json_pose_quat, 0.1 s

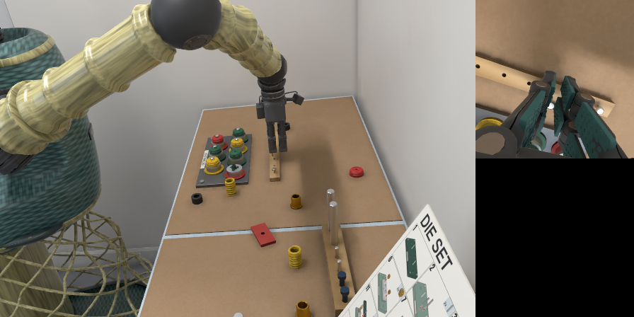R 702 -65 58, -1 0 -100, -19 -98 0, 10. Base. Camera 447 -1187 676, 10 87 -49, 97 -19 -13
{"arm": {"position": [0.702, -0.065, 0.058], "rotation": [0.001, -0.995, 0.097, 0.003], "gripper": 0.010}, "base": [0.000, 0.000, 0.000]}

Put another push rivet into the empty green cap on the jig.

{"arm": {"position": [0.676, -0.057, 0.079], "rotation": [0.000, -0.995, 0.097, 0.002], "gripper": 0.000}}
